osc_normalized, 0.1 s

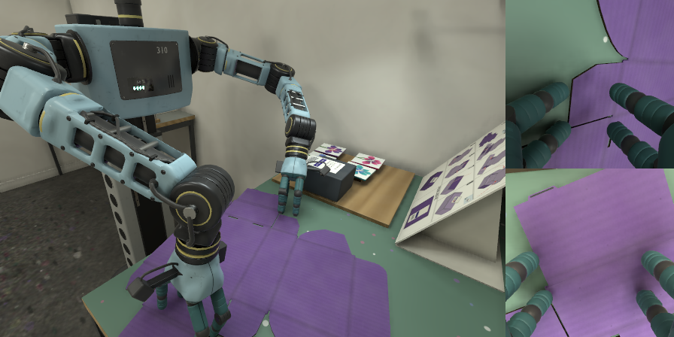R 574 -268 21, -7 -16 -98, -99 9 5, 80, tips 19 -48 131, 19 48 131, -19 48 131, -19 -41 132. L 546 75 28, 26 -54 -80, 34 -72 60, 31, tips 19 23 131, 19 -24 132, -19 -24 132, -19 23 131. Base. Camera 803 -404 416, -55 70 -45, 77 63 3

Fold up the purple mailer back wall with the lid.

[0.011, 0.000, -0.008, 0.000, 0.005, 0.000, -0.43, 0.000, 0.000, 0.000, 0.000, 0.000, 0.000, 0.000, 0.000, 0.000, 0.000, 0.000, 0.000, 0.011, 0.000, -0.007, 0.000, 0.005, 0.000, 0.32, 0.000, 0.000, 0.000, 0.000, 0.000, 0.000, 0.000, 0.000, 0.000, 0.000, 0.000, 0.000, 0.003, 0.000, 0.000]
